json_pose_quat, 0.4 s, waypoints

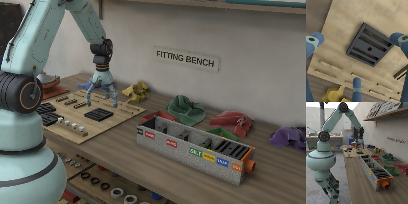R 447 96 94, 0 0 -100, -1 100 0, 118, tips 0 -67 147, 58 34 147, -58 33 146. Base. Camera -472 -834 616, 76 54 -37, 59 -81 2
{"arm": {"position": [0.447, 0.096, 0.094], "rotation": [0.001, -0.005, 1.000, -0.002], "gripper": 0.118, "thumb": [0.000, -0.067, 0.147], "index": [0.058, 0.034, 0.147], "middle": [-0.058, 0.033, 0.146]}, "base": [0.000, 0.000, 0.000]}

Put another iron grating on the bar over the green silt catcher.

{"arm": {"position": [0.450, 0.142, 0.061], "rotation": [0.002, -0.005, 1.000, 0.002], "thumb": [0.000, -0.067, 0.146], "index": [0.058, 0.033, 0.146], "middle": [-0.058, 0.034, 0.146]}}
